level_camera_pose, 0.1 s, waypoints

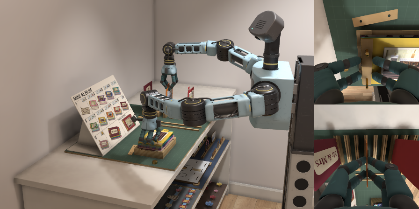R 65 680 2337, 0 100 0, 93 0 -36, 0, tips 19 -5 131, 19 6 131, -19 6 131, -19 -5 130. L -33 787 1789, 0 100 1, 36 -1 93, 20, tips 19 18 109, 19 -18 109, -19 -18 109, -19 19 109. Base. Camera 1669, 0 32 95, 100 0 0
R516670834500600500593500464000t500500500i500500500m500500500r500500500 L492697697500600501536499593020t500500500i500500500m500500500r500500500 B500500500

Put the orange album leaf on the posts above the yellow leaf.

R516670834500600500594500465000t500527482i500463471m500462470r500534473 L492696697500600501536499593020
